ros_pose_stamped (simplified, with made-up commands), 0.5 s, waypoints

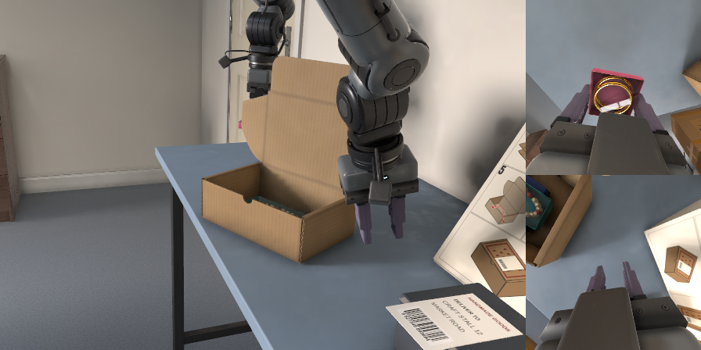R 411 -245 83, 26 22 -94, 97 -10 24, 34. L 289 266 117, 0 0 -100, -32 -95 0, 77. Base. Camera 159 -858 382, 12 94 -33, 99 -11 5
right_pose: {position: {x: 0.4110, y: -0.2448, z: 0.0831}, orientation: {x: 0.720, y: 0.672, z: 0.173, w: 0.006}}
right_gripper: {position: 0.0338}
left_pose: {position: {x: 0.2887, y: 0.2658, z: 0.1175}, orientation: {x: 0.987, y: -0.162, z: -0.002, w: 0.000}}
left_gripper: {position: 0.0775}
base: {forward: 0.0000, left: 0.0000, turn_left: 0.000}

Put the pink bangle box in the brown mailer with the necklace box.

right_pose: {position: {x: 0.4112, y: -0.2451, z: 0.0833}, orientation: {x: 0.721, y: 0.671, z: 0.173, w: 0.006}}
left_pose: {position: {x: 0.1367, y: 0.1463, z: 0.1187}, orientation: {x: 0.998, y: 0.070, z: -0.003, w: 0.002}}
left_gripper: {position: 0.0675}
